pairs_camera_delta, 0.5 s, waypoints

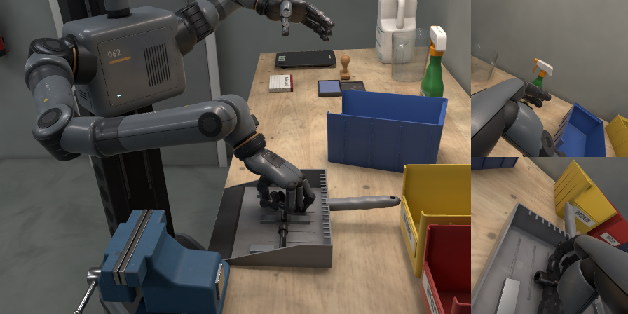R 96 108 912, 6 92 40, 88 14 -46, 11, tips 17 27 107, 26 66 109, 6 44 75, -13 41 67. L 179 -317 1162, 29 80 -53, -95 17 -27, 96, tips 17 13 122, 29 -106 124, 6 -107 125, -18 -107 121. Camera 541, -8 -88 -48

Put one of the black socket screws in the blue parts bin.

R: position x=+0 y=+0 z=+0 grip=-6 thumb thumb_x=+0 thumb_y=+4 thumb_z=+0 index index_x=+0 index_y=-7 index_z=+0 middle middle_x=+0 middle_y=+0 middle_z=+0 ring ring_x=+0 ring_y=+0 ring_z=+0 | L: position x=+0 y=+0 z=+0
